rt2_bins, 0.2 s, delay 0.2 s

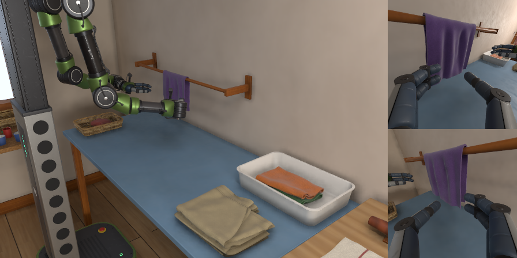R 557 -128 262, 71 68 -14, 69 -72 1, 44, tips 0 -31 146, 12 30 146, -12 30 147. L 558 167 264, 71 -69 -14, -70 -72 -1, 44, tips 0 31 146, 12 -30 147, -12 -30 147. Base. Camera -389 -1595 811, 54 75 -38, 80 -60 -3

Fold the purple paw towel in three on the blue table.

0 128 128 128 128 128 128 167 128 128 128 128 128 128 128 128 128 128 128 128 128 128 128 167 128 128 128 128 128 128 128 128 128 128 130 128
